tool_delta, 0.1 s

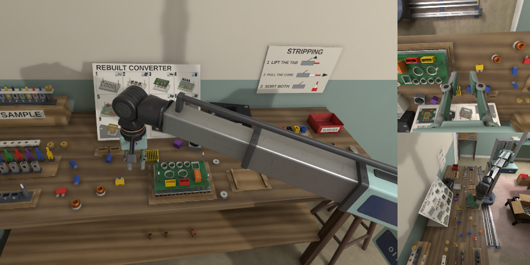R -138 618 562, -1 100 1, -99 -1 -16, 25. Base. Camera 753, 6 64 76, 100 -9 0

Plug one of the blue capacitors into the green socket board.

R500500500 B555500500
